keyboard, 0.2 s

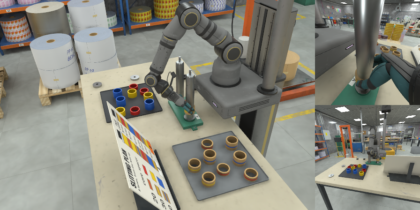R 106 781 1038, 59 77 25, 40 0 -92, 43, tips 13 11 105, 17 66 105, 3 67 106. Base. Camera 1646, -3 59 81, 100 5 0

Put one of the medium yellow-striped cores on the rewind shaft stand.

> a1 f15 x15 thumb -1 -3 1 index 0 2 0 middle 0 1 0
